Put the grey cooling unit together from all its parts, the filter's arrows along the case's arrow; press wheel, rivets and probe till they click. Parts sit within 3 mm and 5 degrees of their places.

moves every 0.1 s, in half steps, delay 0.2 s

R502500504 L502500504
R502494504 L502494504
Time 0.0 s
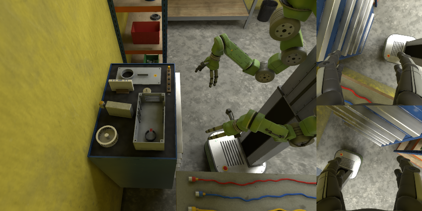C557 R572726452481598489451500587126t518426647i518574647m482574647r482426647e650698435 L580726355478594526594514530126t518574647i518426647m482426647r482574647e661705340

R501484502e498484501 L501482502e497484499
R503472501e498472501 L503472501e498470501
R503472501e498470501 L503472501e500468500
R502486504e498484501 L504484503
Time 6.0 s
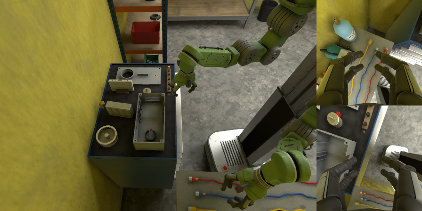C557 R528688397496599514595500531057t518463646i518537647m482537647r482463646e599648420 L563687276462591487467500595028t518522647i518478647m482478647r482522647e636672327

hold
R505500504
R506500506 L505496504
hold
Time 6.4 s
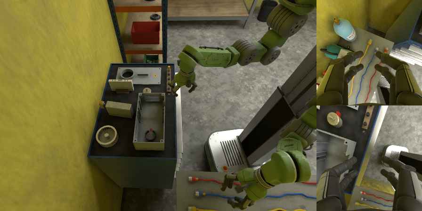C557 R528687397496599514595500531057t518463646i518537647m482537647r482463646e599648420 L563687276462592487467500594028t518522647i518478647m482478647r482522647e636672327

hold
hold
L502498504
B503500498
B511498495
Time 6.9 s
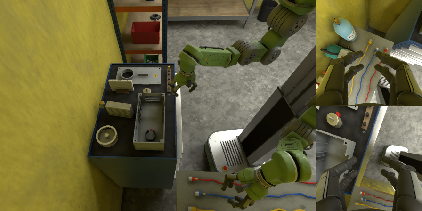C557 R528688397496599514595500531057t518463646i518537647m482537647r482463646e599648420 L564687276462592487467500594028t518522647i518478647m482478647r482522647e636672327

B522496490
B532495485
B540494481
B546492478
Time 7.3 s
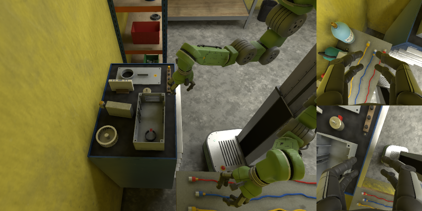C557 R524687400496599514596500530057t518463646i518537647m482537647r482463646e595648421 L557686278461591488469500595028t518522647i518478647m482478647r482522647e631672327

B550491477
B552491476
B552491476
B549491476
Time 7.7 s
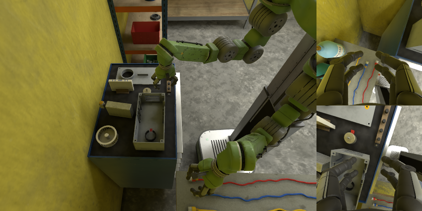C557 R503688410497599514597499523057t518463646i518537647m482537647r482463646e578648426 L528687286461592490475500597028t518522647i518478647m482478647r482522647e609672331

B544492479
L504500503 B538493482
B530494486
B520496490
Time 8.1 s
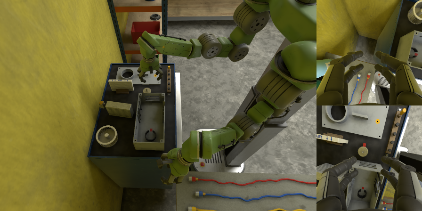C557 R486687421498599514599500517057t518463646i518537647m482537647r482463646e561648433 L503687296460592493481500598028t518522647i518478647m482478647r482522647e585672336

B509498495
hold
hold
hold
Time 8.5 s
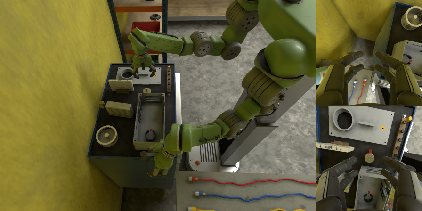C557 R478688427499599514599499514057t518463646i518537647m482537647r482463646e552648437 L492687302461592493484500599028t518522647i518478647m482478647r482522647e574672339

hold
hold
hold
hold
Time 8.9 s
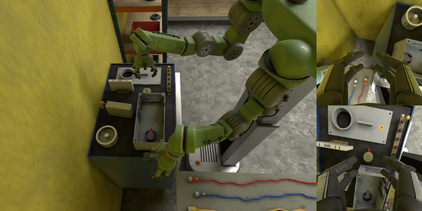C557 R480687426498599514599500515057t518463646i518537647m482537647r482463646e553648437 L494687301460591494484500599028t518522647i518478647m482478647r482522647e574672339

hold
hold
hold
hold
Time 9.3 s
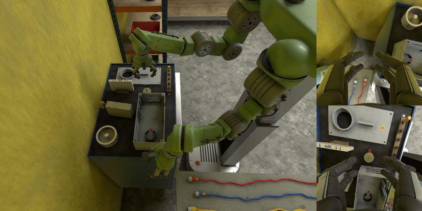C557 R480687427498599514599500515057t518463646i518537647m482537647r482463646e552648437 L494687301460592494484500599028t518522647i518478647m482478647r482522647e574672339

hold
hold
hold
hold
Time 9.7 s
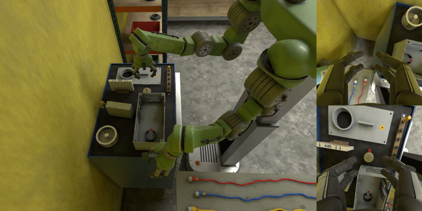C557 R479688426498599514599500515057t518463646i518537647m482537647r482463646e552648437 L493687301460592494484500599028t518522647i518478647m482478647r482522647e574672339

R503512501
R501530497
R500560496
R499582494
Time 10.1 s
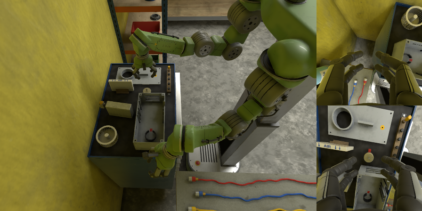C557 R480689426498599514599500515057t518463646i518537647m482537647r482463646e552649437 L494687301460592494484500599028t518522647i518478647m482478647r482522647e574672339

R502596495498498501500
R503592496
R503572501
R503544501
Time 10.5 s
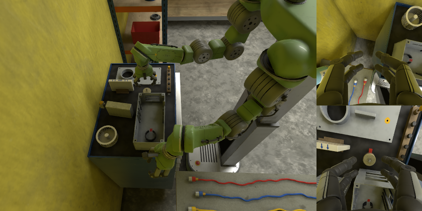C557 R479706425498599514599499515057t518463646i518537647m482537647r482463646e553659437 L493687301460592494484500599028t518522647i518478647m482478647r482522647e574672339

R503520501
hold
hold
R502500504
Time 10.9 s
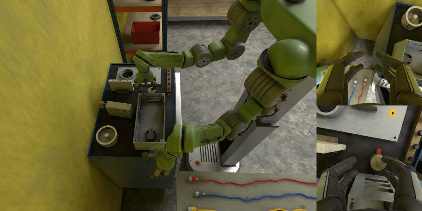C557 R479714424498599514599500515057t518463646i518537647m482537647r482463646e554666437 L494687301460592494484500599028t518522647i518478647m482478647r482522647e574672339

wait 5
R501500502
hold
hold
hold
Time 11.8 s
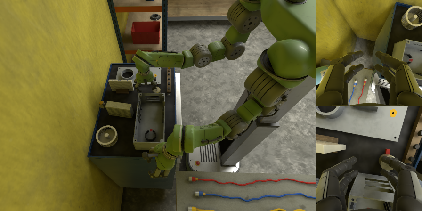C557 R479714425498599514599500515057t518463646i518537647m482537647r482463646e554666437 L494687301460592494484500599028t518522647i518478647m482478647r482522647e574672339

R513502502
R525506504
R547510506500498500500
R564510508501496502500
R566512507
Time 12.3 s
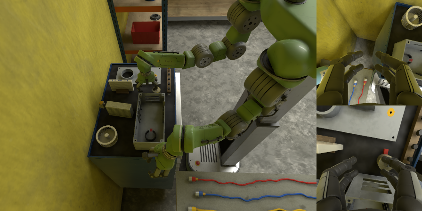C557 R482715425498599514599500516057t518463646i518537647m482537647r482463646e556667437 L493687301460592494484500599028t518522647i518478647m482478647r482522647e574672339

R554514507500498500500
R530526504
R511536503
R501534502
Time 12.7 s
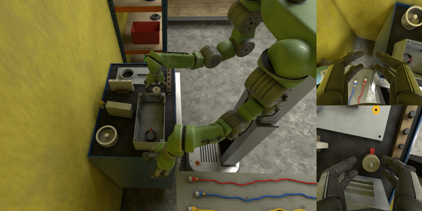C557 R493718426496599514598501518057t518463646i518537647m482537647r482463646e567671440 L494687301460591494484500599028t518522647i518478647m482478647r482522647e574672339

R501522502
R503512501
R504504503
hold
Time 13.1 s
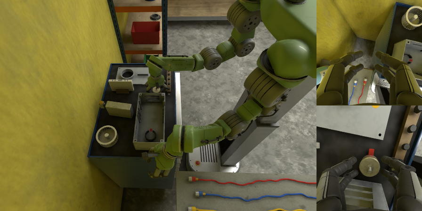C557 R493724426497599514598500518057t518463646i518537647m482537647r482463646e569674440 L493687301460592494484500599028t518522647i518478647m482478647r482522647e574672339

hold
Rt500503500i500497500m500497500r500503500
Rt500508500i500492500m500492500r500508500
Rt500512500i500488500m500488500r500512500
Rt500504500i500496500m500496500r500504500
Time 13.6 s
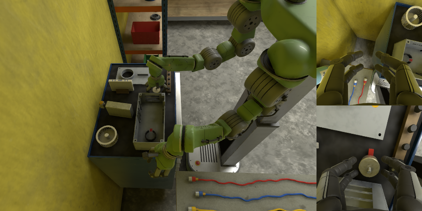C557 R494724426497599514598500518057t518464646i518536647m482536647r482464646e569674440 L494687301460592494484500599028t518522647i518478647m482478647r482522647e574672339

Rt500508498i500488497m500488497r500511498
Rt500502500i500497500m500497500r500502500
Rt500503499i500494499m500494499r500505499
Rt500513496i500480494m500480494r500519494
